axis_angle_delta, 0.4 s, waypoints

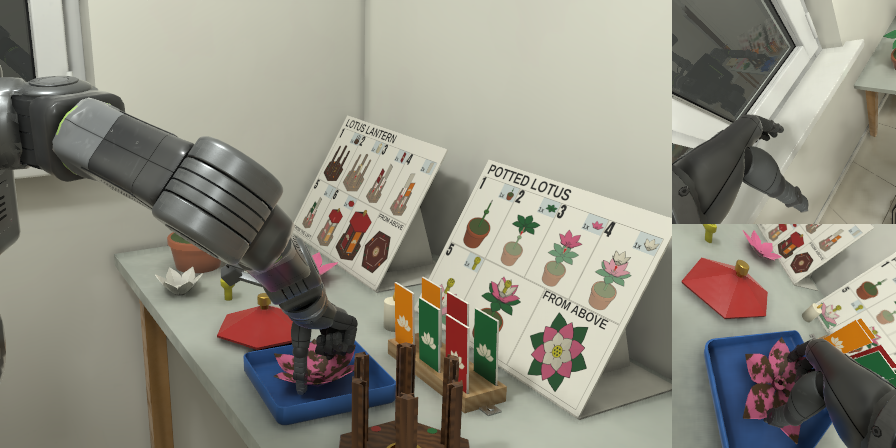R 123 -530 23, 0 0 -100, 89 -46 0, 51, tips 15 1 124, 15 90 125, 6 45 65, -10 43 57, -22 42 52. L 409 236 357, 0 0 -100, -100 0 0, 96, tips 15 12 123, 21 -106 124, 4 -106 125, -13 -107 122, -28 -104 102. Camera -967 -557 591, 95 0 -30, 0 -100 0

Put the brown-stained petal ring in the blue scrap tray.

right position: 0.0 0.0 0.0; rotation: 0.28 -0.17 -0.95 0.3; gripper: 5.0; thumb: 0.0 0.1 0.0; index: 0.0 0.0 0.0; middle: 0.0 0.0 0.0; ring: 0.0 -0.1 0.0; little: 0.1 -0.1 0.0
left position: 0.0 0.0 0.0; rotation: -0.59 0.79 0.20 0.1
